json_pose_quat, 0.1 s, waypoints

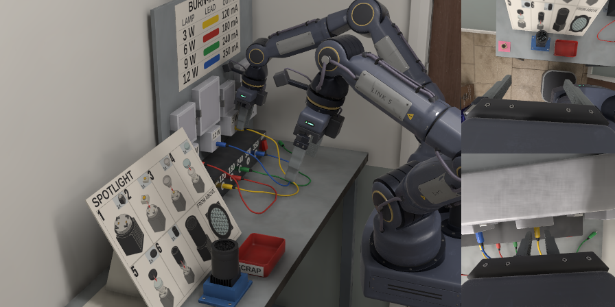R 627 -300 138, 25 -1 -97, -2 -100 0, 26. L 236 343 341, 30 -1 -96, 0 -100 0, 110. Base. Camera -178 1613 926, 37 -84 -39, -92 -40 -2
{"right": {"position": [0.627, -0.300, 0.138], "rotation": [0.002, 0.992, -0.011, 0.127], "gripper": 0.026}, "left": {"position": [0.236, 0.343, 0.341], "rotation": [0.002, 0.989, -0.001, 0.150], "gripper": 0.110}, "base": [0.000, 0.000, 0.000]}

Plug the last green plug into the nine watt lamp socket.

{"right": {"position": [0.613, -0.320, 0.152], "rotation": [0.013, 0.987, -0.079, 0.137]}, "left": {"position": [0.237, 0.343, 0.341], "rotation": [0.000, 0.989, 0.002, 0.146]}}
